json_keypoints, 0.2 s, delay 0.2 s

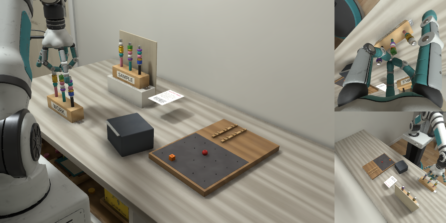R 460 512 170, 0 0 -100, 100 0 0, 7, tips 0 -11 133, 96 -31 142, 7 9 133, -6 9 133, -89 -29 145. Base. Camera -111 -565 622, 64 62 -46, 71 -70 3
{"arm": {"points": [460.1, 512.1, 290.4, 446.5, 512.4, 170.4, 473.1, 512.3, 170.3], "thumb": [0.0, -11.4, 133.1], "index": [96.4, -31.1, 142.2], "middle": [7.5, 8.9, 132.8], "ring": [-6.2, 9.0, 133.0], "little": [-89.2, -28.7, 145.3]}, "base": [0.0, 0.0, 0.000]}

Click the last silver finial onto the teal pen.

{"arm": {"points": [463.5, 518.3, 283.8, 453.1, 518.5, 163.8, 473.1, 518.5, 163.8], "thumb": [0.0, 2.1, 121.2], "index": [96.1, -30.9, 142.4], "middle": [-0.8, -1.0, 123.2], "ring": [-0.1, -1.9, 123.0], "little": [-89.2, -28.6, 145.4]}}
